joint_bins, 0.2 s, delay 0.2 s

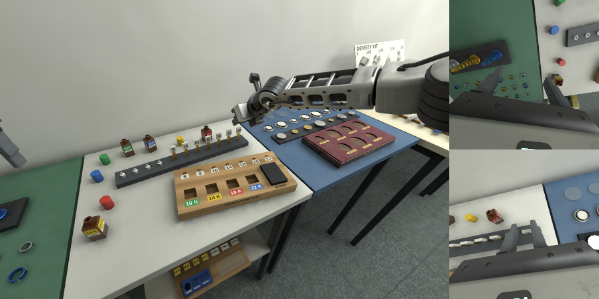R joints 102 21 -119 70 -96 31 35, 675 -76 923, 63 30 -72, 43 -90 0, 26. L joints 133 75 -122 95 -79 98 17, 403 439 1002, 0 0 -100, 0 -100 0, 85. Torso joints 357. Base. Camera 126 -3 1241, 78 -3 -63, -4 -100 0

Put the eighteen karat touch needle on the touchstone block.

128 128 128 128 127 128 129 61 128 128 128 128 128 128 128 197 128 128 128 128
